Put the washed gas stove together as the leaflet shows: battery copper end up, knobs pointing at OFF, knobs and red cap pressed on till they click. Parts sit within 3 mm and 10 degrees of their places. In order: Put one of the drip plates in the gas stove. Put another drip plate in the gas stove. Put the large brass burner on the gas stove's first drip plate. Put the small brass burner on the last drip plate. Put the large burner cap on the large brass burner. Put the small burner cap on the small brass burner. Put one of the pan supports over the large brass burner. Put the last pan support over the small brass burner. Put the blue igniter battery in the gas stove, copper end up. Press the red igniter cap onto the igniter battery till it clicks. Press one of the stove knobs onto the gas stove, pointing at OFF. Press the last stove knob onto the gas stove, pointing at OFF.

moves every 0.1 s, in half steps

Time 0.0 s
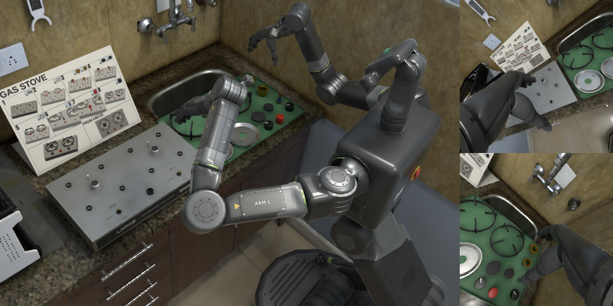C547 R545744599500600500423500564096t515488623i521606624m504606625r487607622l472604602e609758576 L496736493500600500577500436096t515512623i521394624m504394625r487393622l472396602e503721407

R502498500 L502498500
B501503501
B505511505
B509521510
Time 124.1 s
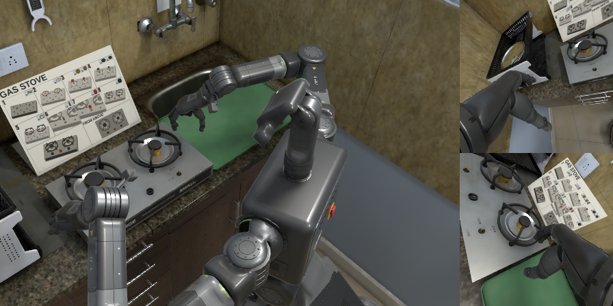C547 R486770530500600500400500508068t515505624i524589626m506586626r490540566l478539559e580722560 L435735398500600500590500457096t515512623i521394624m504394625r487393622l472396602e471722318

R580508578500512500500t500513500i500489500m500488500
R578508576500512500500t500512500i500490500m500488500
R578508578500512500500t500510500i500489500m500488500
R578508578500512498500t500509500i500488500m500495500
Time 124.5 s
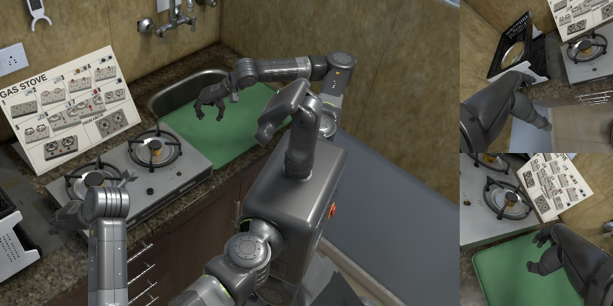C547 R503772546499600500401499517039t515519625i524575626m506572626r490540566l478539559e602723556 L435735398500600500590500457096t515512623i521394624m504394625r487393622l472396602e471722318

R578510578500512498500t500508500i500494500m500495500
R579510580500512500500t500503500i500495500e579502464
R578508578500512500500t500499500m500499500e573504460
R578508578500512500500t500505499i499495499m500496499r500500499e561506461
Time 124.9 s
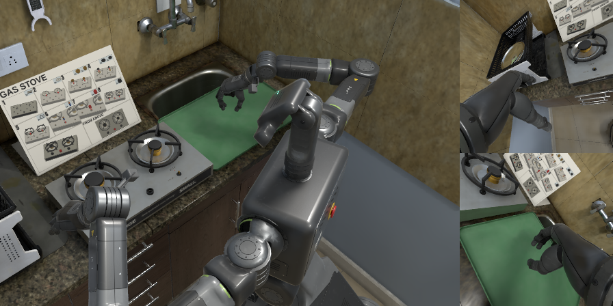C547 R520774563499600500403499525031t515523625i524568626m506569626r490540566l478539559e619723548 L435735398500600500590500457096t515512623i521394624m504394625r487393622l472396602e471722318

R578508578500512498500t500502500i500500499m500499500r500501500e553504464
R578510578500512498500i500501500e545506466
R576510578500512500500
R576510578500514500500m500501500
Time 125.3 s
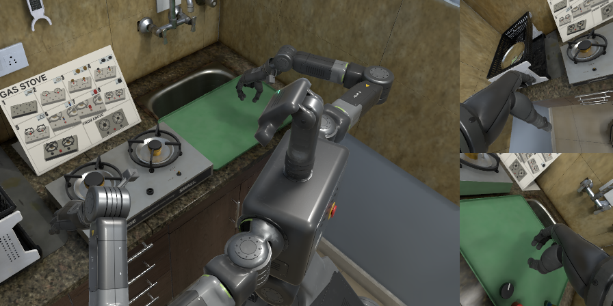C547 R535776578499600500406500533028t515525624i524569626m506568626r490541566l478539559e629724540 L435735398500600500590500457096t515512623i521394624m504394625r487393622l472396602e471722318

R578508578500514498500
R576508578500512500500r500499500
R576508578502512500500
R576512578502512500500e509510491
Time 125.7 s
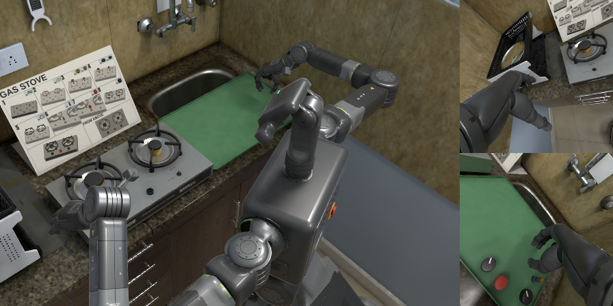C547 R552778594499600500409500542028t515525625i524569626m506568625r490540566l478539559e634724536 L435735398500600500590500457096t515512623i521394624m504394625r487393622l472396602e471722318

R574516574500512498500e502514498
R563524565500510498500
R550530552500508498500
R531532534502508500500
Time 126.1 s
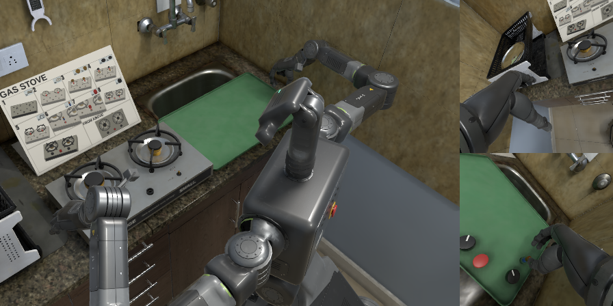C547 R567784609500600499413500549028t515525625i524569626m506568625r490540566l478539559e633727537 L435735398500600500590500457096t515512623i521394624m504394625r487393622l472396602e472721318

R516530519502506500500
R507518508
hold
hold
hold
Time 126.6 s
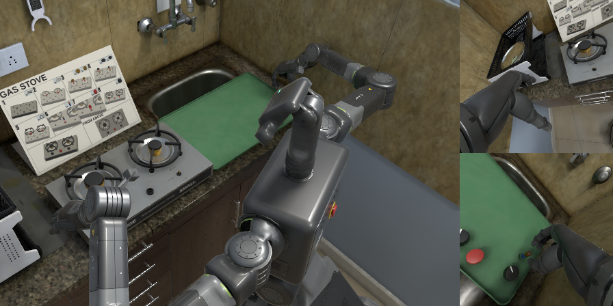C547 R569787611500600500414500550028t515525625i524569626m506568625r490540566l478539559e633727537 L435735398500600500590500457096t515512623i521394624m504394625r487393622l472396602e472721318

hold
R496498498
R494498498
R494498498
hold
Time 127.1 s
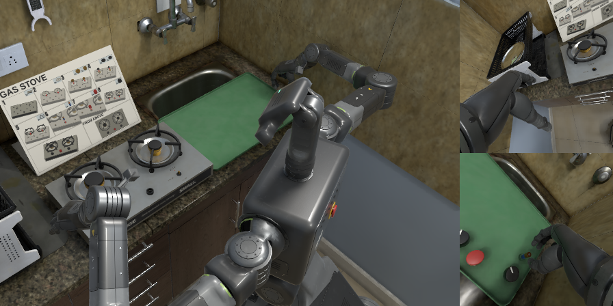C547 R568787611500600500414500550028t515525625i524569626m506568625r490540566l478539559e633727537 L435735398500600500590500457096t515512623i521394624m504394625r487393622l472396602e472721318

R496498498
hold
R498500498
R498514498
R498530500
R498532500
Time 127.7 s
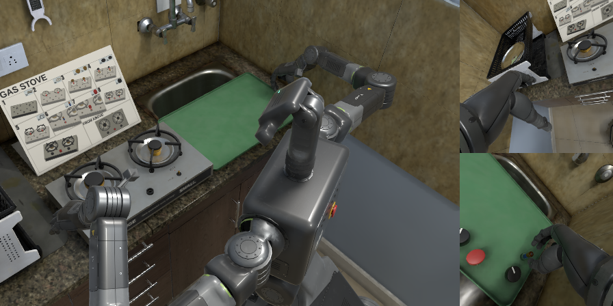C547 R568790610500600500414500550028t515525625i524569626m506568625r490540566l478539559e632727538 L435735398500600500590500457096t515512623i521394624m504394625r487393622l472396602e472721318

R498526500
R498514500
hold
hold
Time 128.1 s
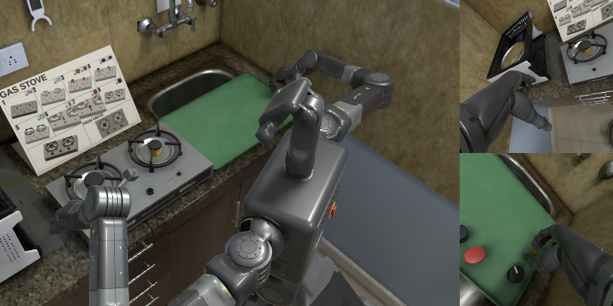C547 R568795611500600500414500550028t515525625i524569626m506568625r490540566l478539559e632728538 L435735398500600500590500457096t515512623i521394624m504394625r487393622l472396602e472721318

hold
Rt500506500i500494500m500495500
hold
Ri500494500m500495500
Rt500505500i500494500m500494500
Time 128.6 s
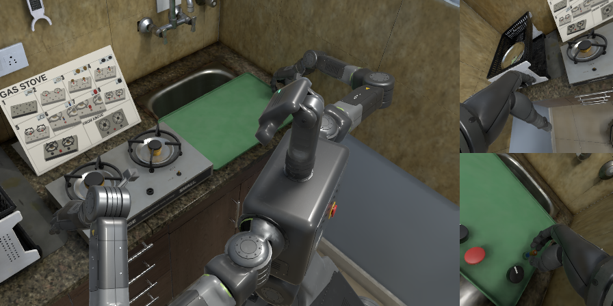C547 R568795611500600500414500550017t515531625i524562626m506563626r490540566l478539559e632728538 L435735398500600500590500457096t515512623i521394624m504394625r487393622l472396602e472721318

Rt500505500i500494500m500495500
Rt500505500i500493500m500494500
Rt500505500i500493500m500494500
Rt500500499i500493500m500499500
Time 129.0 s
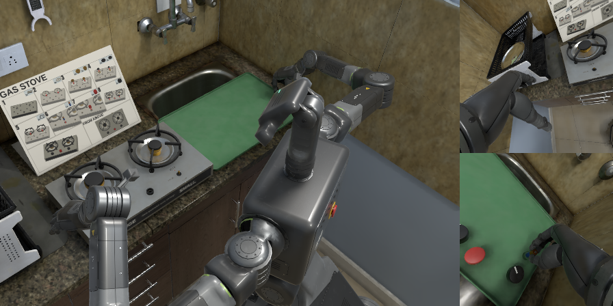C547 R568794611500600500414500550007t515534625i524555627m506557626r490540566l478539559e632728538 L435735398500600500590500457096t515512623i521394624m504394625r487393622l472396602e472721318

Rt501506498i499497498m500498498r500500499
Rt501513496i498496497m500496497r500500497l501500498
Rt502516495m500495497
Rt501512496m500496498r500500497l501500497
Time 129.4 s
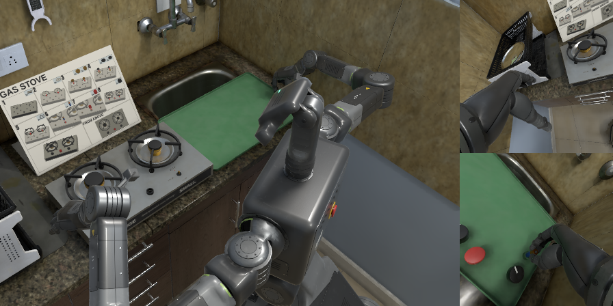C547 R568795611500600500414500550005t515536624i524556626m507558625r490540564l479539557e632728538 L435735398500600500590500457096t515512623i521394624m504394625r487393622l472396602e472721318

R498496498t501510497i499495498m499495498r500500497
Ri499494498r500500497l500500498
R498486498m500494497r500500497l500500498
R496466498r500500497l500500498
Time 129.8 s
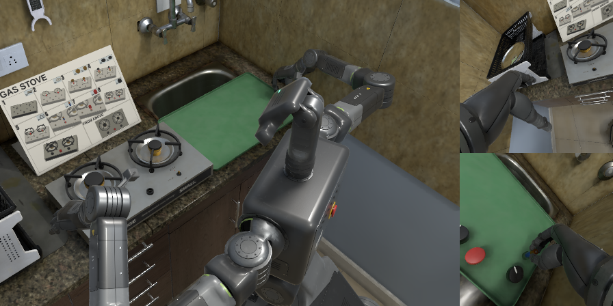C547 R568794611500600500414500550005t515536624i524555625m506558625r490540561l479540555e632727538 L435735398500600500590500457096t515512623i521394624m504394625r487393622l472396602e472721318

R485448487t501510497l500501498
R463442463t501511497r500501498l500501498
R441448440t501511496m499494498l500501498e511490489
R428460427t502512496i498494498r500501498l500501498e509492491
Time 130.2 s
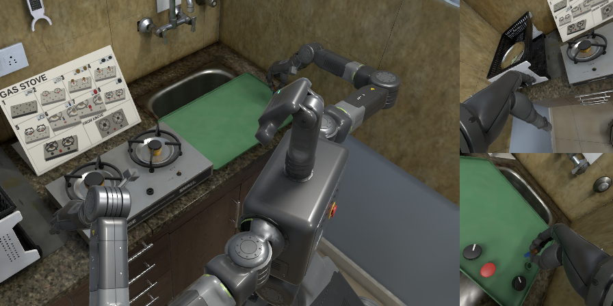C547 R562783604500600500414500551005t515536624i524555625m507558625r491540558l479541552e634725536 L435735398500600500590500457096t515512623i521394624m504394625r487393622l472396602e471722318

R419472420t502514495i498493497m499492497r499501499e500492500
R417480418r499501499l500501499e496490504
R419488418r499501499e489494511
R419486418r500502499e481494518
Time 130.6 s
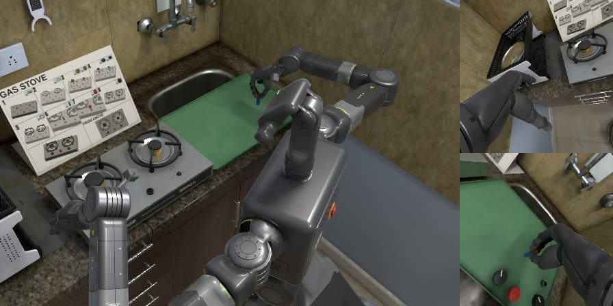C547 R543778585500600501414500550004t515537624i524555625m506557625r490541556l478542551e633723537 L435735398500600500590500457096t515512623i521394624m504394625r487393622l472396602e471722318

R421486418e472496524
R421486416498500500500e468500529
R423488416
R423486416
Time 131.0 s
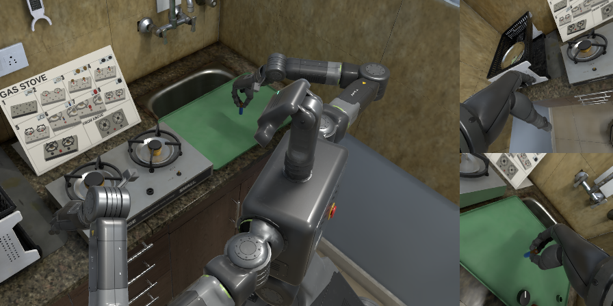C547 R527776567500600500414500550004t515537624i524555625m506557625r490543556l478542551e627723543 L435735398500600500590500457096t515512623i521394624m504394625r487393622l472396602e471722318

R425488416
R425488414
R427488413
R427486413
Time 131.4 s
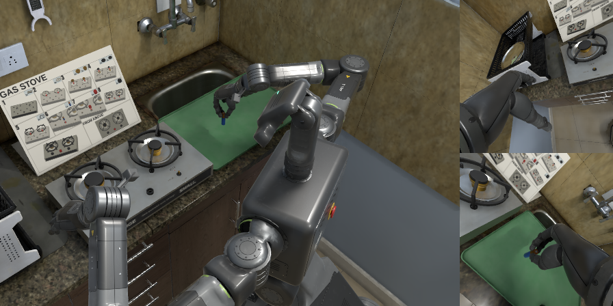C547 R511773549500600500414500550004t515537624i524555625m506557625r490543556l478542551e612723552 L435735398500600500590500457096t515512623i521394624m504394625r487393622l472396602e471722318

R429486411
R431486409e384496535
R433488411
R433486411t501513496
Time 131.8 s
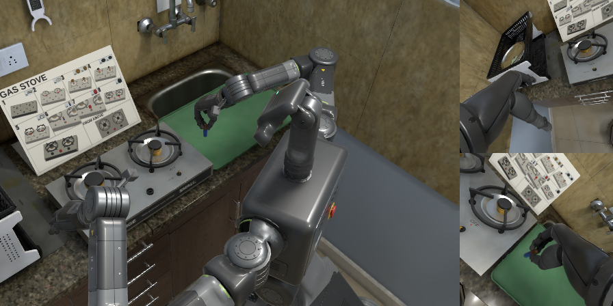C547 R498771532500600500414500551004t515537624i524555625m506557625r490543556l478542551e588723559 L435735398500600500590500457096t515512623i521394624m504394625r487393622l472396602e471722318

R434488407
R434486407
R434486407e360488481
R436486407e365484468
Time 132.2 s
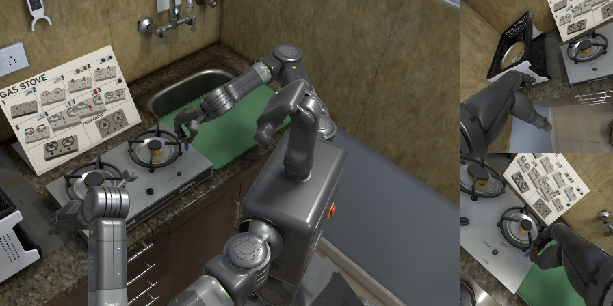C547 R482768510500600500414500551004t515537624i524555625m506557625r490543556l478542551e559722559 L435736398500600500590500457096t515512623i521394624m504394625r487393622l472396602e471722318

R438486407e370484456
R440486406e377488445
R440490406e387490441
R443490408
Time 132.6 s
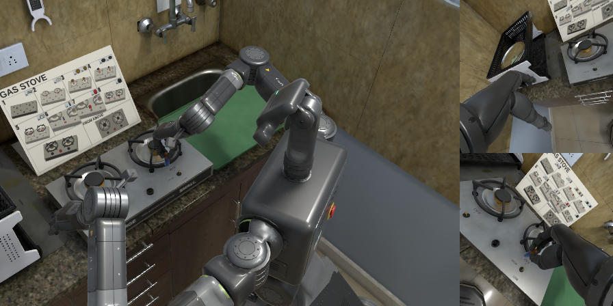C547 R470766492500600500414500551004t515537624i524555625m506557625r490543556l478542551e533719548 L435736398500600500590500457096t515512623i521394624m504394625r487393622l472396602e471722318

R447496414
R454506423
R463518441
R479528464
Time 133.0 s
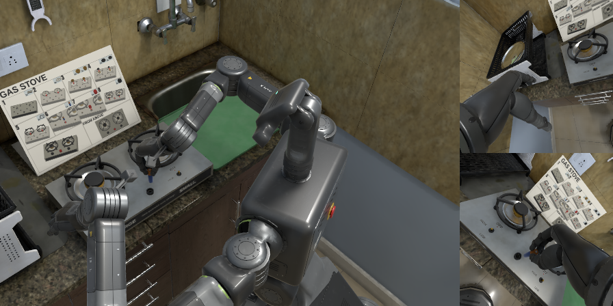C547 R459768475501600500414500551004t515537624i524555625m506557625r490543556l478542551e516720535 L435736398500600500590500457096t515512623i521394624m504394625r487393622l472396602e471722318

R491530483e482512481
R498524494
R500514500
R502508500t500513495i498494498
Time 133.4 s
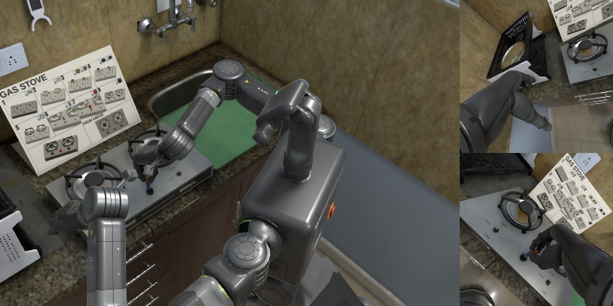C547 R458773473500600500414500550004t515537624i524555625m506557625r490543556l478542551e514722533 L435736398500600500590500457096t515512623i521394624m504394625r487393622l472396602e471722318

hold
hold
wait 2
R504498502
R506498504
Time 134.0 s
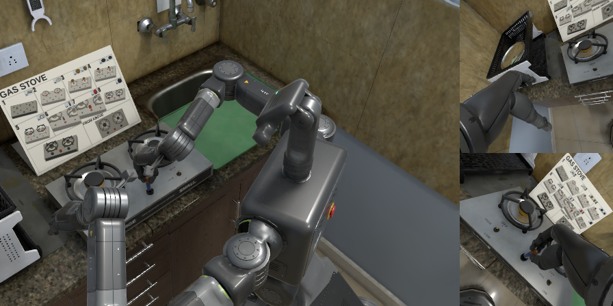C547 R458773473500600500414500550005t515537624i523555625m506558625r490543556l478542551e514723533 L435736398500600500590500457096t515512623i521394624m504394625r487393622l472396602e471722318

R506498504
R504498504
hold
hold
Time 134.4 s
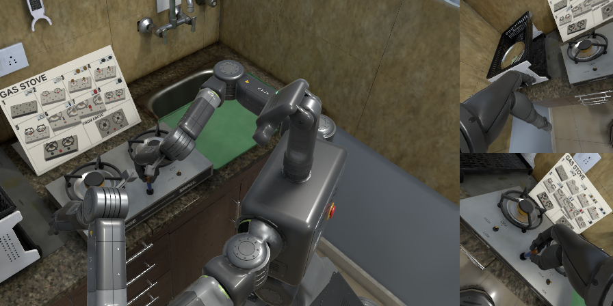C547 R458773474500600500414500550005t515537624i523555625m506558625r490543556l478542551e515723533 L435736398500600500590500457096t515512623i521394624m504394625r487393622l472396602e471722318

hold
R504502498504500502500
R506506496508500505500
R506508494508500505500
R504508498
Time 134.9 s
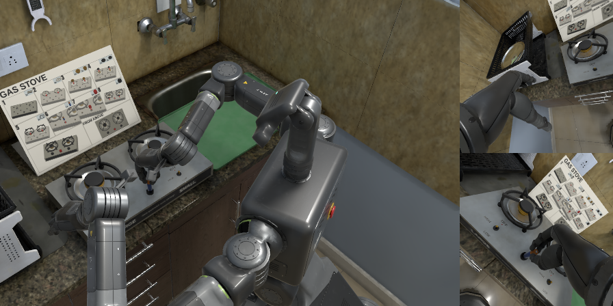C547 R459775473498600504414496550005t515537624i523555625m506558625r490543556l478542551e513723532 L435736398500600500590500457096t515512623i521394624m504394625r487393622l472396602e471722318

R504508500502500502500
R504510502
R502510502
R502510502
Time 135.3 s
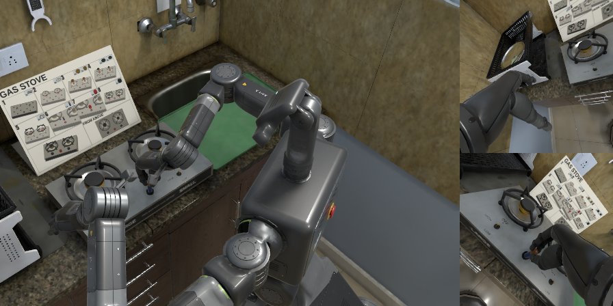C547 R459777473497600505414495550005t515537624i523555625m506558625r490543556l478542551e513724531 L435736398500600500590500457096t515512623i521394624m504394625r487393622l472396602e471722318

R502510500
R502510500
R502508502
R502508502
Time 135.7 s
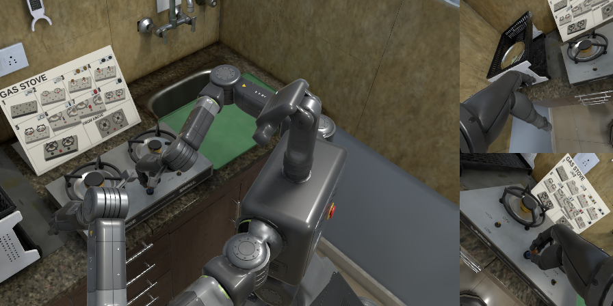C547 R459779473497600505414495550005t515537624i523555625m506558625r490543556l478542551e513726531 L435736398500600500590500457096t515512623i521394624m504394625r487393622l472396602e471722318

R502510502
R502510500
R502510500
R502510502
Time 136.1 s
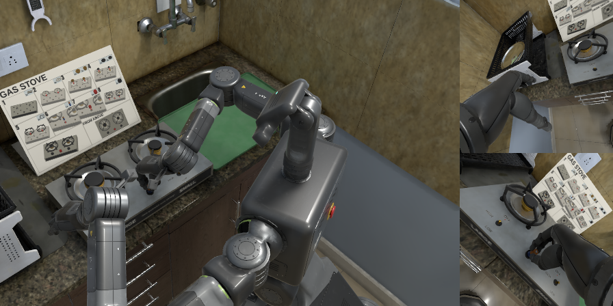C547 R459782473497600505414495550005t515537624i523555625m506558625r490543556l478542551e513727531 L435736398500600500590500457096t515512623i521394624m504394625r487393622l472396602e471722318

R502510502
R502508502
R502508502t500512496m500492496e498498496
R502510502
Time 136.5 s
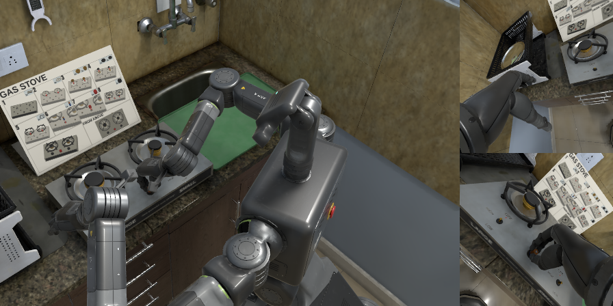C547 R459785473497600505414495550005t515537624i523555625m506558625r490543556l478542551e513728531 L435736398500600500590500457096t515512623i521394624m504394625r487393622l472396602e471722318

R502506500
R504506500
R502498500
hold
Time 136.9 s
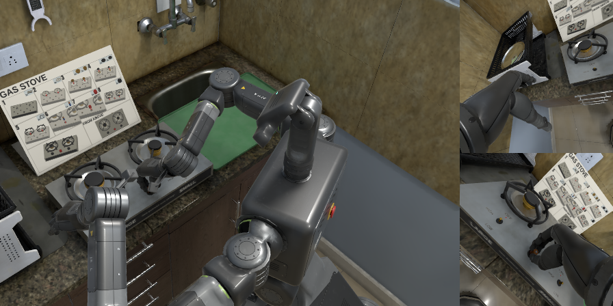C547 R459785473497600505414494550005t514536624i523555625m506557625r490543556l478542551e513728531 L435736398500600500590500457096t515512623i521394624m504394625r487393622l472396602e471722318

R502498502
hold
hold
hold
R504498500t500507498i500497499m500496498
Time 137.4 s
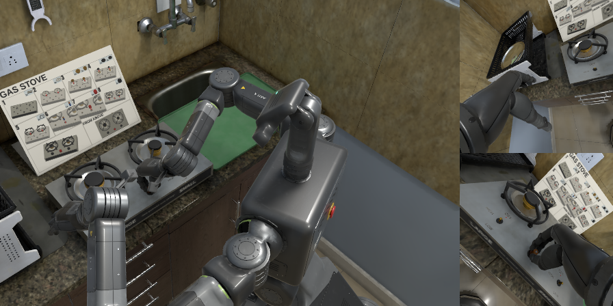C547 R459785473497600505414495550005t514536624i523555625m506557625r490543556l478542551e513728531 L435736398500600500590500457096t515512623i521394624m504394625r487393622l472396602e471722318

R504496500t500501500i500501500m500499500
Rt500499500m500501500
R502494502t500498500i499502500m500502500
R502494502t500498500i500502500
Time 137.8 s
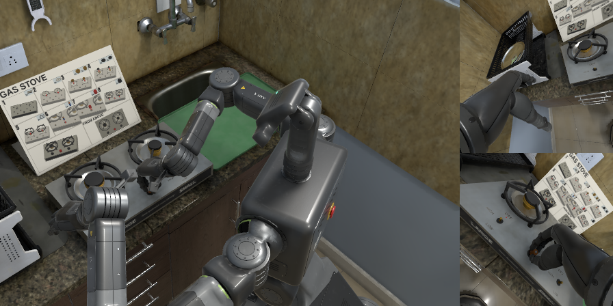C547 R459784473497600505414495550009t514534624i523557626m506559626r490543556l478542551e513728531 L435736398500600500590500457096t515512623i521394624m504394625r487393622l472396602e471722318

R502488502t500498500i500503500m500503500
R502466500t500492500i500510500m500508500r500500503l500499503
R504444504t501487500i500515500m500513500r500499504
R516432527500496500500t501487500i500515500m500513500r500498507l501498506
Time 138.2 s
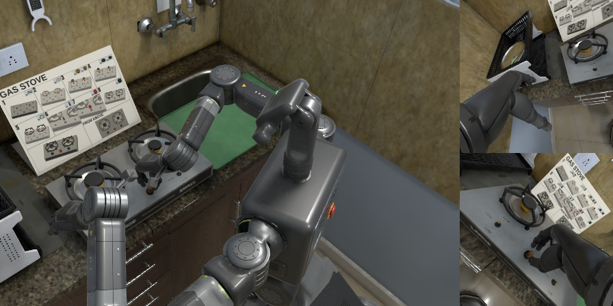C547 R459778473497600505414495550025t514527624i523566625m506567625r490542558l478541553e513725531 L435736398500600500590500457096t515512623i521394624m504394625r487393622l472396602e471722318

R532434552500490498500i500509500l500499503e550458554
R548454576498488498500r500500503l500500503e578468572
R557478592498486500500r500500502l500500502
R560494598498486500500r500500502
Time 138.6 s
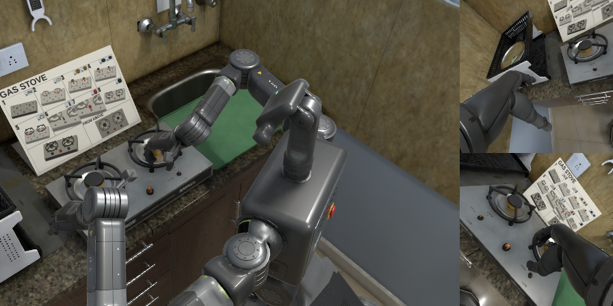C547 R468769488497600504410495543041t515519624i523575626m506575625r490541564l478540557e529719546 L435735398500600500590500457096t515512623i521394624m504394625r487393622l472396602e471722318

R562502595500486498500
R564504593500486498500r500499501l501500501
R563504591498486500500r500499501e644504545
R566504593498486500500e653504532
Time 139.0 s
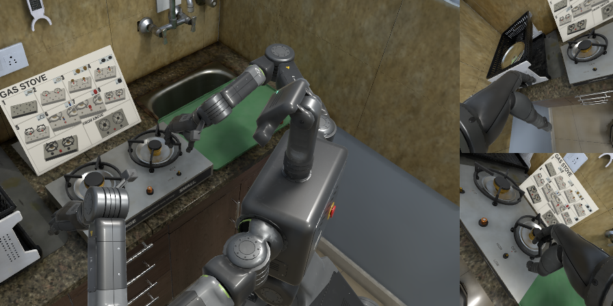C547 R481769508497600503406496533042t515518624i523575626m506575625r490540565l479540559e558721558 L435736398500600500590500457096t515512623i521394624m504394625r487393622l472396602e471722318

R569504591500486498500l500499501e650504516
R573506591500486498500e650506500
R571506587498488500500
R573506585498488500500
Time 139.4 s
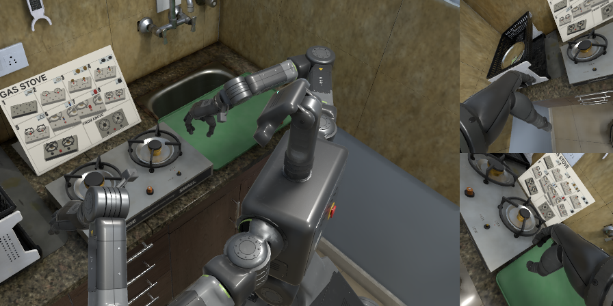C547 R494771524497600502403497525042t515518624i523575626m506575625r490540566l479539560e590722559 L435735398500600500590500457096t515512623i521394624m504394625r487393622l472396602e471722318

R577506584500486498500
R579504582500486498500
R580504578500486498500
R582506576500486498500
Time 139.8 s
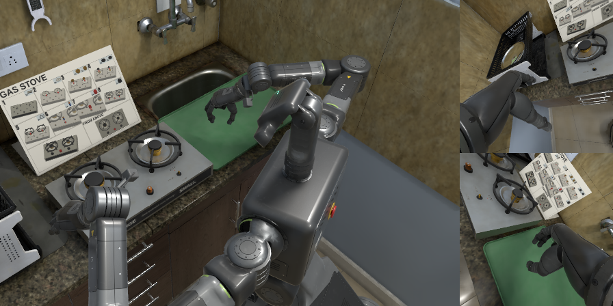C547 R513772544498600501401498514042t515518624i523575626m506575625r490540566l479539560e616723550 L435735398500600500590500457096t515512623i521394624m504394625r487393622l472396602e471722318

R584506574500486498500e578508450
R584506572500486498500e566510451
R586506569500484498500e559510453
R590506567500484498500e549510456
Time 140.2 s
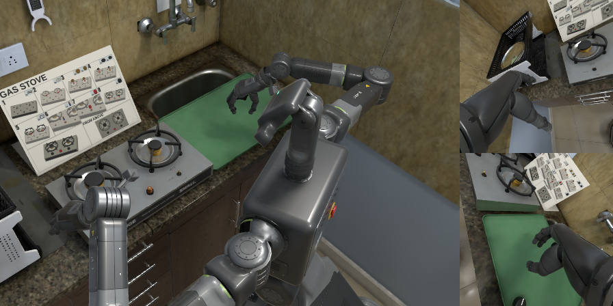C547 R532774559499600500400498504042t515518624i523575626m506575625r490540566l479539560e631725539 L435735398500600500590500457096t515512623i521394624m504394625r487393622l472396602e471722318

R589504565500486500500e539512461
R591506563500486498500
R589508561500486498500
R589514561500484498500
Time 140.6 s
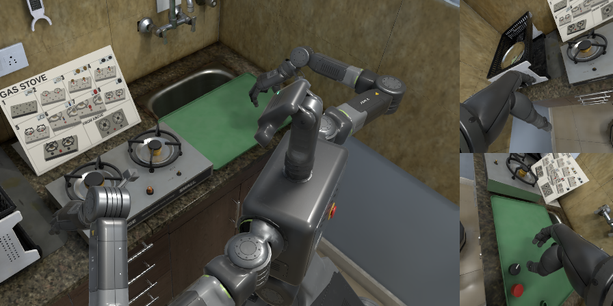C547 R551775572498600500400498494042t515518624i523575626m506576625r490540566l479539560e638727532 L435735398500600500590500457096t515512623i521394624m504394625r487393622l472396602e471722318

R585522558500486498500
R570536547500488498500
R549546530502490496500e498512502
R525546516e496514504
